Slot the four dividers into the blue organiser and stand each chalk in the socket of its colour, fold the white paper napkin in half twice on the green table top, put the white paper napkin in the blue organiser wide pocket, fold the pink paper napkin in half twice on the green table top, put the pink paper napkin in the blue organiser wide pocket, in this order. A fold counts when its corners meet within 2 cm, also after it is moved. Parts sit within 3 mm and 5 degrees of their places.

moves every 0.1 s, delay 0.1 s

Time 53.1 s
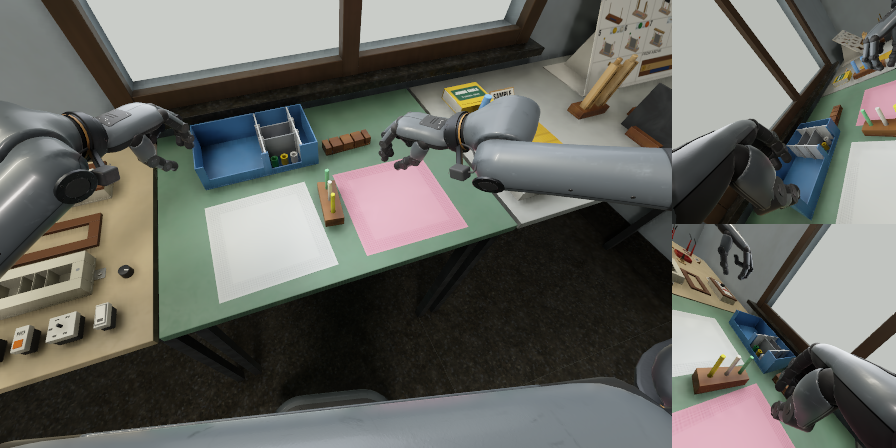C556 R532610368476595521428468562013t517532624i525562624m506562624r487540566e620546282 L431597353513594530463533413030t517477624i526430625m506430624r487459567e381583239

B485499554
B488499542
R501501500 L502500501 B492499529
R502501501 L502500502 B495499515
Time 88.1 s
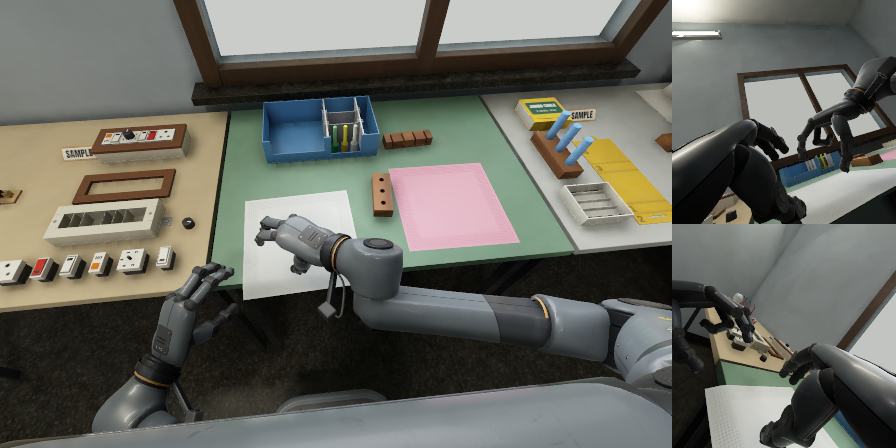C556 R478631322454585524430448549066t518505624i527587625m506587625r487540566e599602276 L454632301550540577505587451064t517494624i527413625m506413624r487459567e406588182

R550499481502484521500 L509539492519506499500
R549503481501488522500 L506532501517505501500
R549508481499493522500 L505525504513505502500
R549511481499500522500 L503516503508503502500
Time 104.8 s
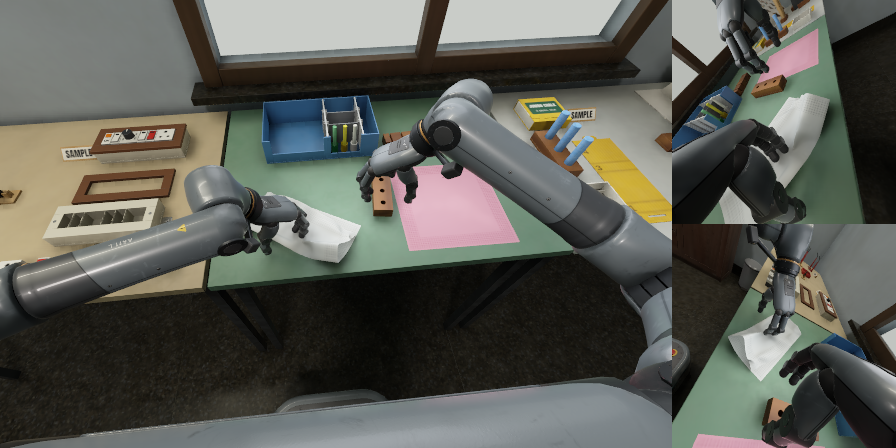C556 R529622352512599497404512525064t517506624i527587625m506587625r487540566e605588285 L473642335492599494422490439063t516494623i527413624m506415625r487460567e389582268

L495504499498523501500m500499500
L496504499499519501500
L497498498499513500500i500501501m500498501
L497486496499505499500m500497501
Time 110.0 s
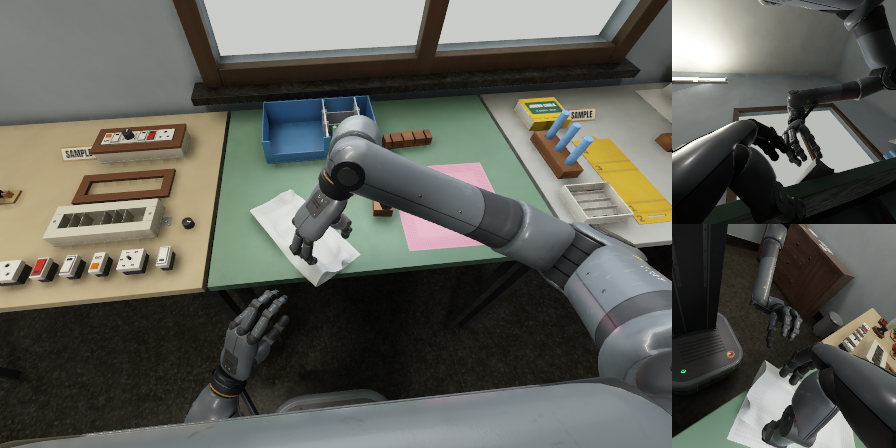C556 R498631328518598510416521450064t517506624i527587625m506587625r487540566e586593298 L475646299557515581503598480064t517494623i527413624m506413624r487460567e431610191

R501510501
R501510501
R501509501
R501509501
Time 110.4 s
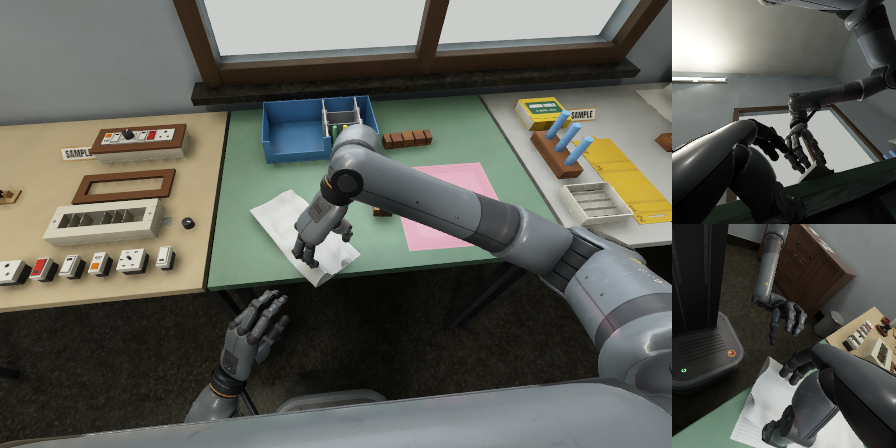C556 R499636329518598510416520450064t517506624i527587625m506587625r487540566e586594297 L475646299557515581503598480064t517494623i527413624m506413624r487460567e431610191

R501510501
R502510501
R502509501
R502509502
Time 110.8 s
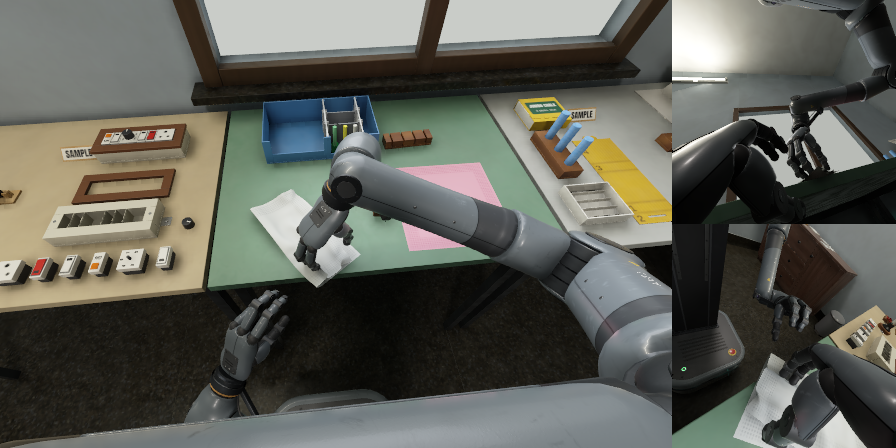C556 R500640329518598510416520450064t517506624i527587625m506587625r487540566e586595296 L475646299557515581503598480064t517494623i527413624m506413624r487460567e431610191

R501508502
R502506501
Rm500501500
hold
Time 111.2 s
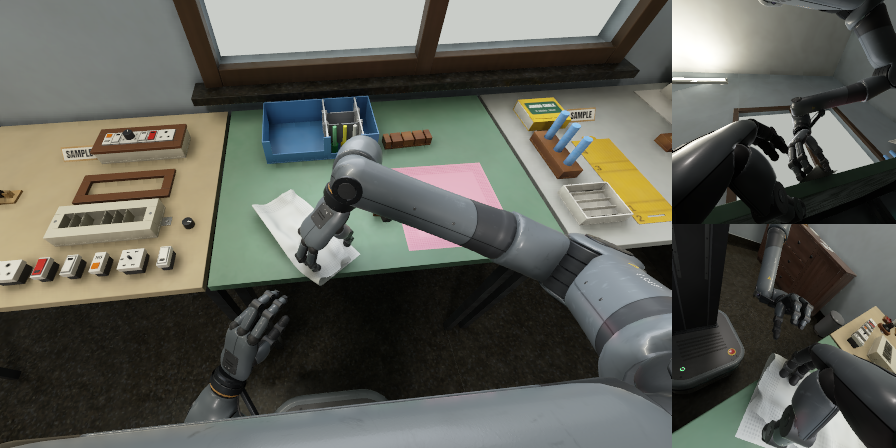C556 R500641330517598510416519449064t517506624i527587624m506586624r487540566e586595296 L475646299557514581503598480064t517494623i527413624m506413624r487460567e431610192

hold
R503506502m500502500
R504506503
R505506504i500500501
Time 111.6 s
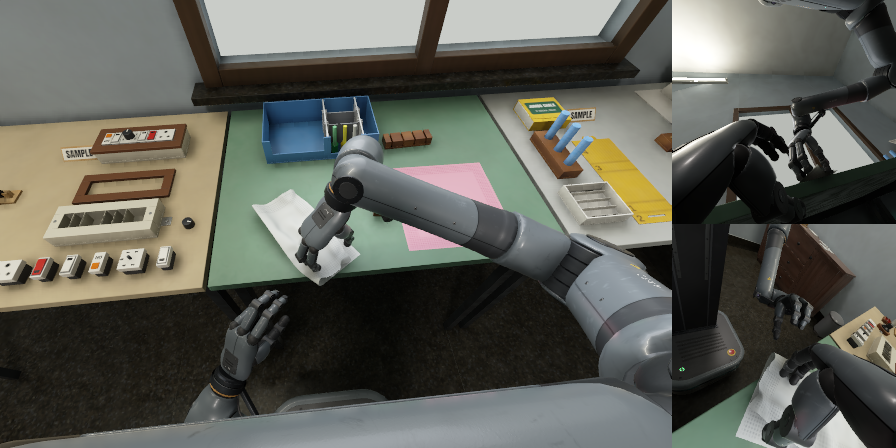C556 R500641330516598509416519449065t517506624i527588624m506587624r487540566e586595296 L475646299557514581503598480064t517494623i527413624m506413624r487460567e431610192

R505506505
R506506505i500498501m500500501
R506506506i500496501m500499501
R506506505i499494501
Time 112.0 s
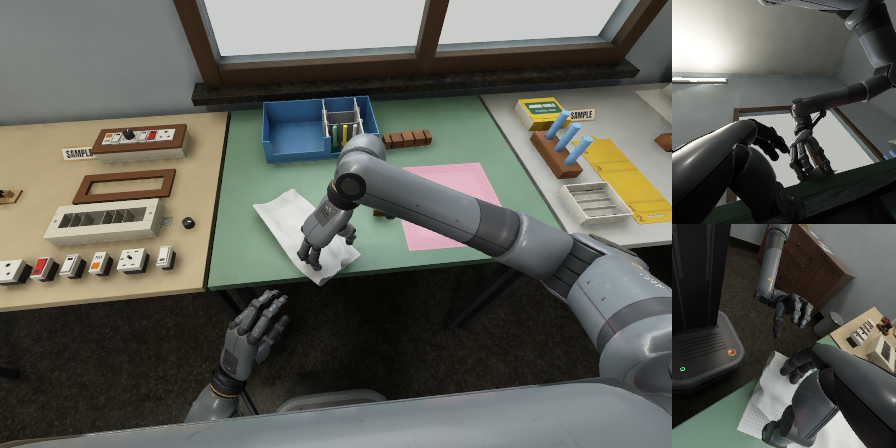C556 R501641331516598509416518449067t517506624i528591625m506589625r487540566e587595296 L475646299557514581503598480064t517494623i527413624m506413624r487460567e431610192

R506506504i499493500m500498500
Ri499493500m500498500
Ri499493500m500498500
R503506502
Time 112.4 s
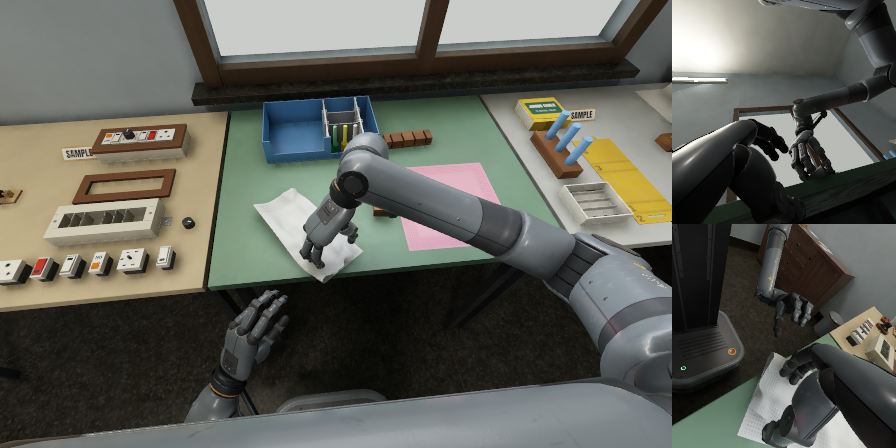C556 R502641331516598509416518449065t517506624i527588625m506587625r487540566e587595296 L475646299557514581503598480064t517494623i527413624m506413624r487460567e431610191

hold
R503506502502500497500t500502500i500495500m500497500
R500504501504500493500t500508500i499491500m500492500
R497503500507500489500t500502500i500496500m500496500
R496503499507501489500t500510499i500495500m500496499r500500499
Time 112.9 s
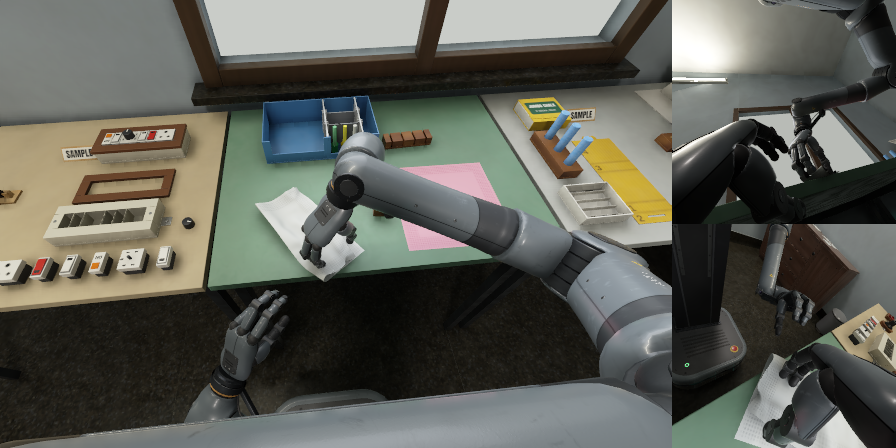C556 R501641331520597512417524450056t517510624i527583624m506582625r487540566e586594296 L475646299557514581503598480064t517494623i527413624m506413624r487460567e431610191

R497504499506501491500t500501500m500498500r500500501
R498505499504500494500t500504500i500495500m500495500
R499505499t500503500r500500501
R500506500499500500500t501513499i500495500m500495499r500500498
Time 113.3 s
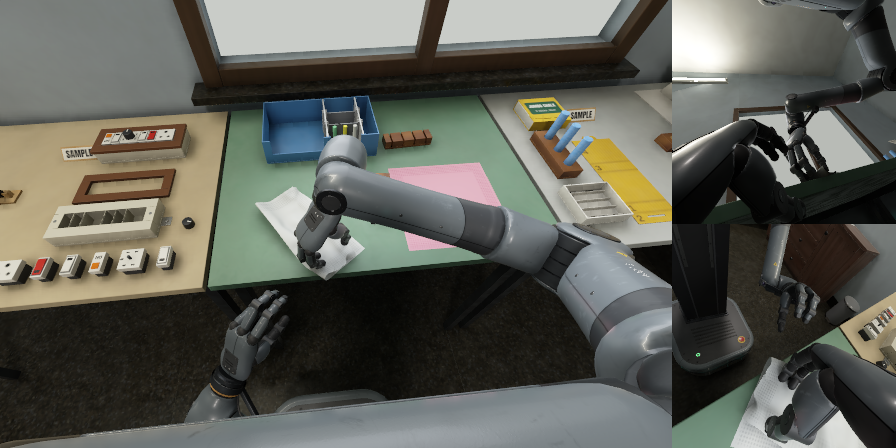C556 R500641330530594518419535452046t517514624i526577624m506577624r487540567e583593299 L476646299557514581503598480064t517494623i527413624m506413624r487460567e431610191

R500506501498500503500t500501500i500500501m500499500r500500499
R502506501497500505500t500504500i500499501m500498500 L500500500
R503506502496500507500t500497500i500504501m500502501r500500501
R503507502494500509500m500503501
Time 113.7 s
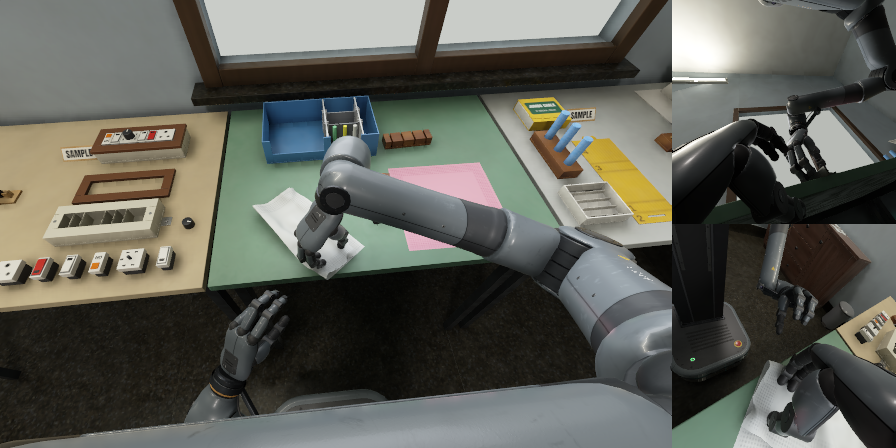C556 R499642330524596514418528450036t517520623i526572624m506573624r487540566e584594298 L475646299557514581503598480064t517494623i527413624m506413624r487460567e431610191

R504507503493501510500t500498500i501506501
R504507502494501511500i501507501m500504501
R503508502494500510500i501508502
R502508502495500508500i501508502m500504502
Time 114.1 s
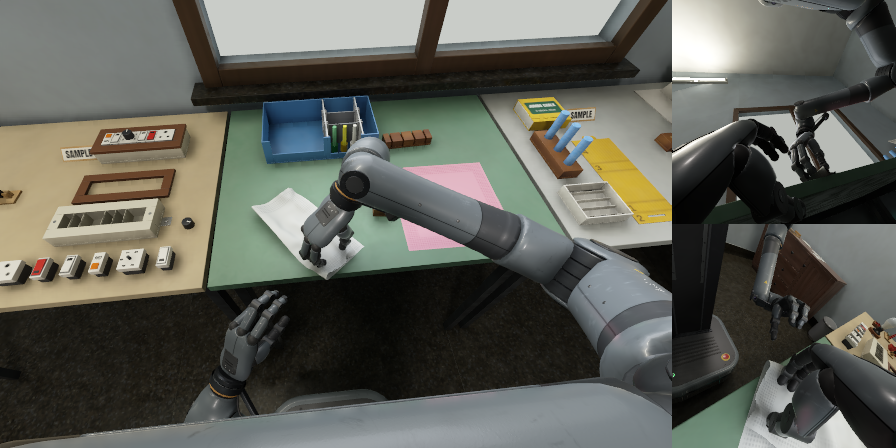C556 R500643330508600505414509449038t517518623i526572624m506574624r487540567e587596294 L475646299557514581503598480064t517494623i527413624m506413624r487460567e431610191

R501507501496500506500i501509502m500504502
Rm500504501
Ri501508501
Ri501508501
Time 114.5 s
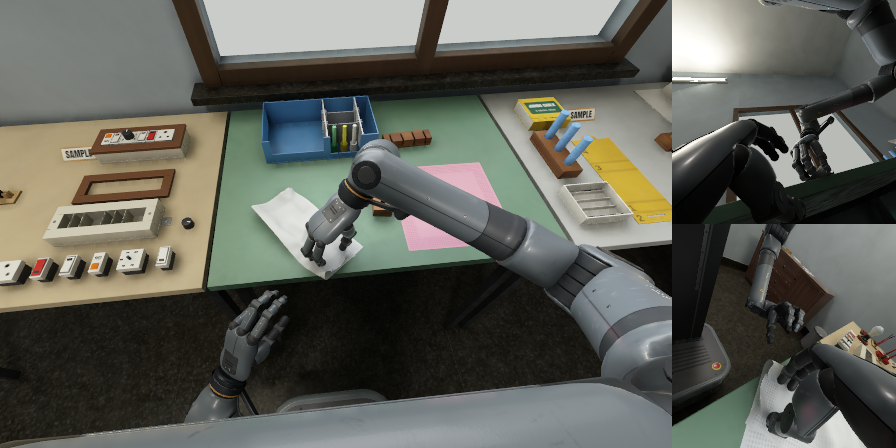C556 R500643331500600500414500449040t517519623i526574625m506576625r487540567e588597292 L475646299557515581503598480064t517494623i527413624m506413624r487460567e431610191

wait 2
R501507500t499496500i501511500m500504500
R502507501t499489500i502518499m500511500
R503507501t499484501i502522499m500515500
R503506501t500483500i502521498m500515500
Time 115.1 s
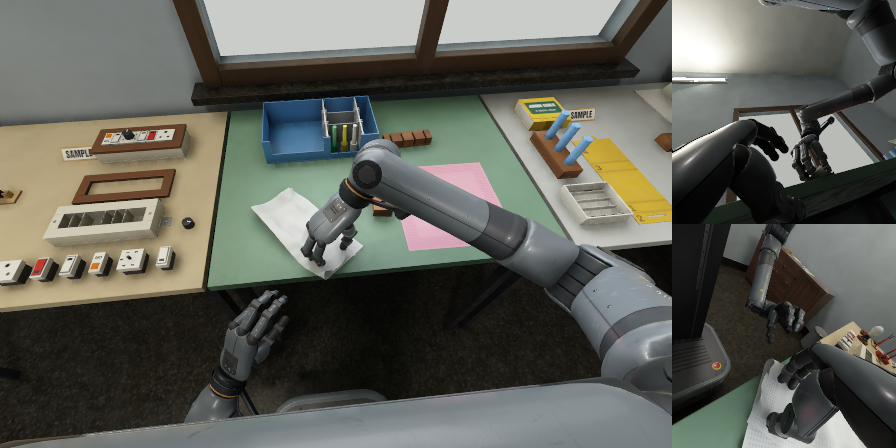C556 R500643331500600500414500449045t517518623i526578625m506579625r487540567e588597292 L475646299557514581503598480064t517494623i527413624m506413624r487460567e431610191

R504506501t500482500i501513498m500513500
R505507502t500483499i501505499
R506506503t500484499i499492501m500507500
R506506503i499488502
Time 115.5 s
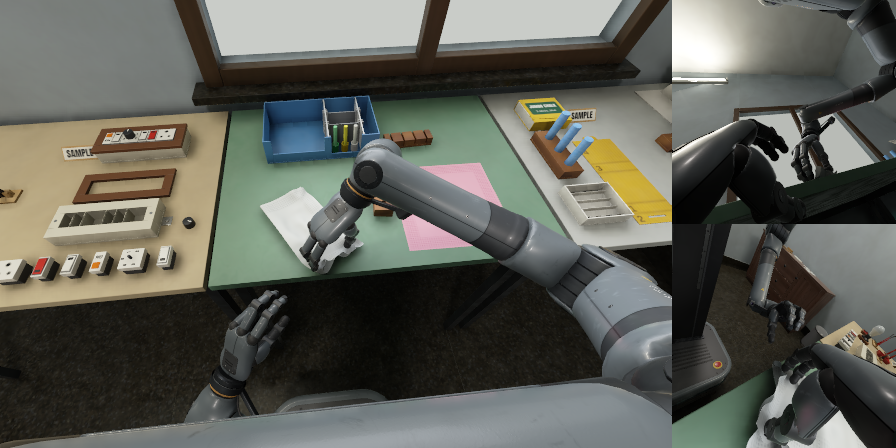C556 R501643331500600501414501449068t516510624i528599623m506590624r487540567e589597292 L475646299557514581503598480064t517494623i527413624m506413624r487460567e431610191

Rt501502500i499493502m500499501
Rt501514499i500494501m500494500r500500498
Rt502523498i499491501m500490500r500500497
Rt502523497i499490500m500489499
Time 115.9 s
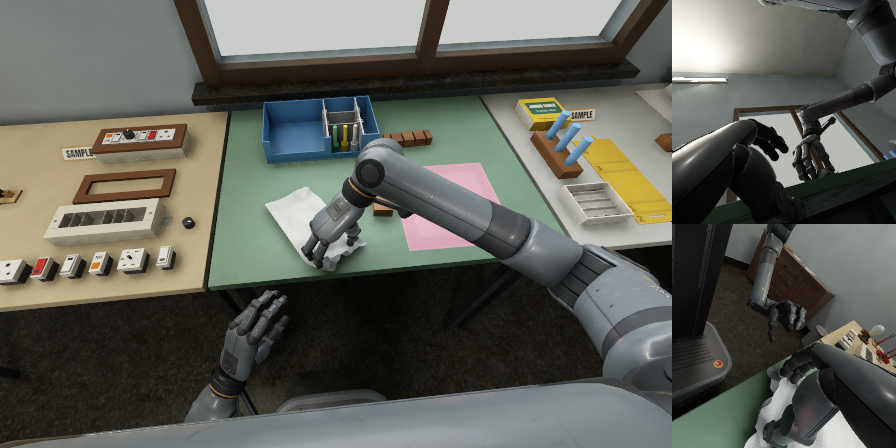C556 R502643332500600501414501449065t516509624i528591625m506589624r487540566e589597292 L475646299557514581503598480064t517494623i527413624m506413624r487460567e431610191

Rt501515498i499491500m500491499r500500497
Rt500504500i499491500m500494500r500500497
Rt500498501i499492500r500500497
Rt500496501r500500497
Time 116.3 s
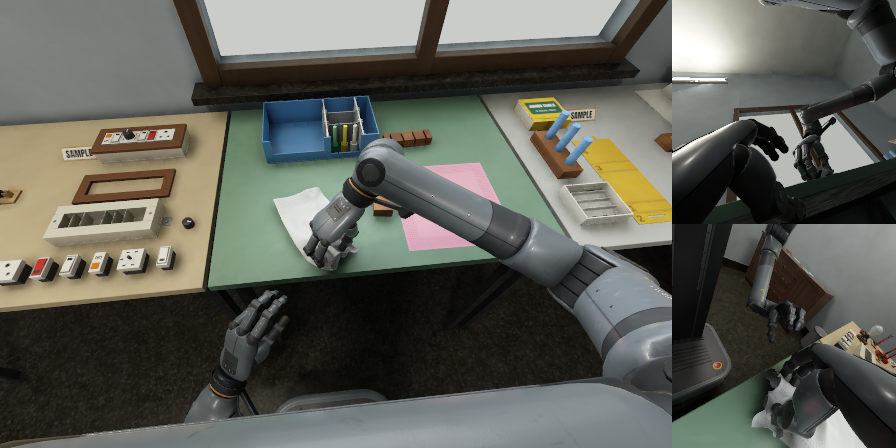C556 R502643332500600500414500449036t518529622i527586625m506578623r487540562e590597292 L475646299557514581503598480064t517494623i527413624m506413624r487460567e431610191

Rt500495501
Rr500501499
Rt499495501
Ri500495500r500501501
R503504502t499495501i500496500m500501501r500500502
R503502502r500500503
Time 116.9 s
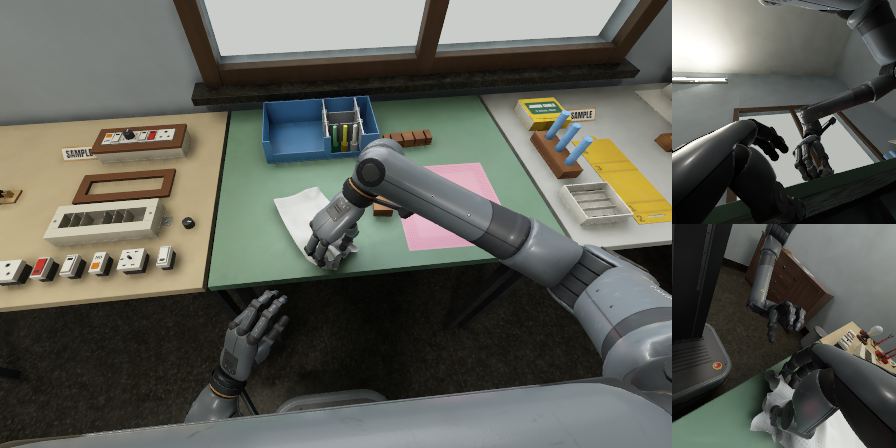C556 R502643332500600500414500449037t517527622i527584625m506576624r487541560e589597292 L475646299557514581503598480064t517494623i527413624m506413624r487460567e431610191

R502499501t500495501r500500503
R501495501
R501487500r500500502
R502479500500501500500
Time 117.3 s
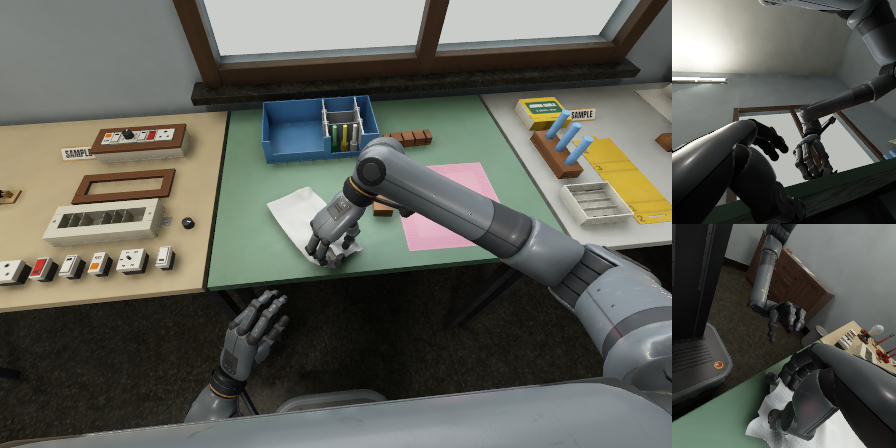C556 R502642332501600500414501449040t517522623i527580625m506577625r487541563e590596292 L475646298557515581503598480064t517494623i527413624m506413624r487460567e431610191

R506475501500504502500t500490500i500501500m500505500r500499503
R512474502499509503500t500486500i501506500m500510500
R518481503498512504500m500509500
R521489504498514505500t500493500
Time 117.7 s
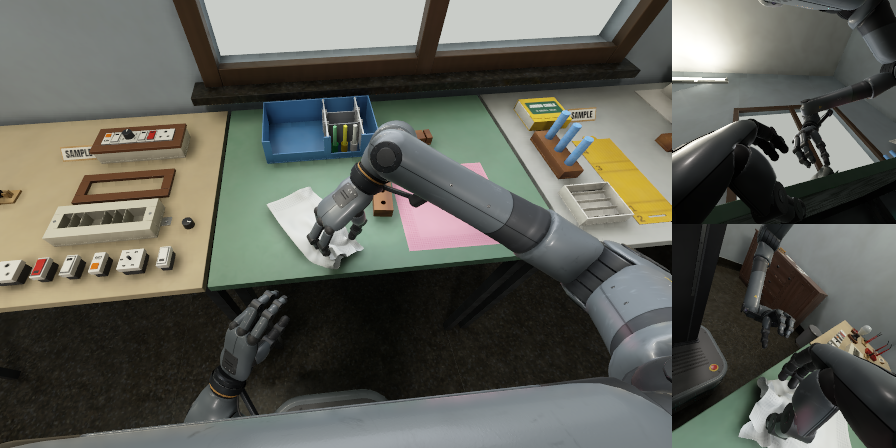C556 R505632332498600500411498455051t517514624i527582625m506581625r487540566e594594291 L475646298557515581503598480064t517494623i527413624m506413624r487460567e431610191

R520493503498514505500
R518494503498513505500
R516494503498511504500
R514495502498510503500
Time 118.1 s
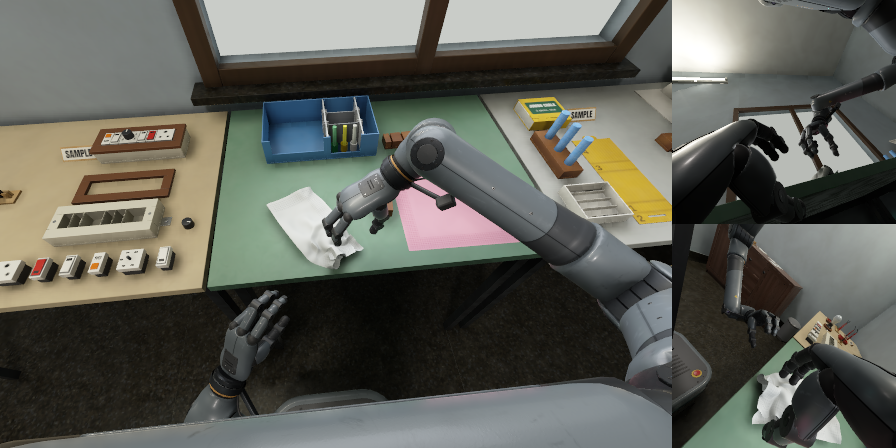C556 R513628334491600498404491474063t517507624i527586625m506587625r487540566e602594283 L475646298557515581503598480064t517494623i527413624m506413624r487460567e431610191

R512497502499508503500
R508498501500506502500
R504499501
hold
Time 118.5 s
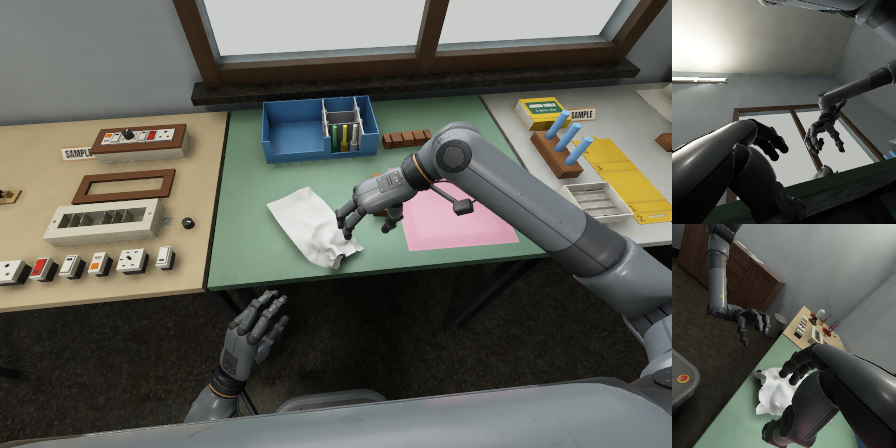C556 R518626334486599498402486486063t517507624i527586625m506587625r487540566e607593277 L475646298557515581503598480064t517494623i527413624m506413624r487460567e431610191

hold
R500500500
hold
hold
R500500499
